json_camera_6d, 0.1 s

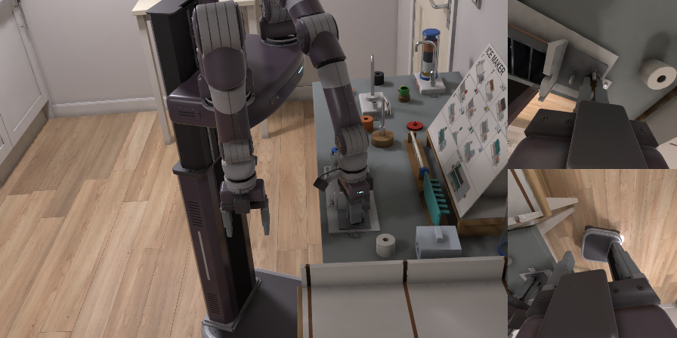R -13 137 1375, 11 83 55, -99 6 10, 74. L 251 118 1502, 12 82 56, 21 53 -82, 10. Base. Camera 993, -11 -83 -55
{"right": {"position": [-0.013, 0.137, 1.375], "rotation": [-0.052, 0.558, -0.828, -0.993, 0.060, 0.103], "gripper": 0.074}, "left": {"position": [0.251, 0.118, 1.502], "rotation": [0.970, -0.215, 0.114, 0.213, 0.525, -0.824], "gripper": 0.010}, "base": [0.000, 0.000, 0.000]}

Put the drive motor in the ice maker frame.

{"right": {"position": [-0.013, 0.138, 1.375], "rotation": [-0.052, 0.559, -0.827, -0.993, 0.059, 0.103], "gripper": 0.074}, "left": {"position": [0.251, 0.125, 1.508], "rotation": [0.971, -0.210, 0.118, 0.214, 0.529, -0.821], "gripper": 0.000}, "base": [0.000, 0.000, 0.000]}
